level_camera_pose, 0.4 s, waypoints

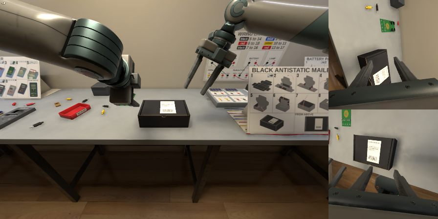R 130 171 438, -38 93 0, 93 38 0, 70. L -112 184 402, 0 64 76, 0 -76 64, 70. Base. Head 0 32. Camera 362, 0 53 85, 100 0 0
R532543359462593500593538500070 L472546351500564576500424564070 B500500500 E500500

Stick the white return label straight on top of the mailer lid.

done
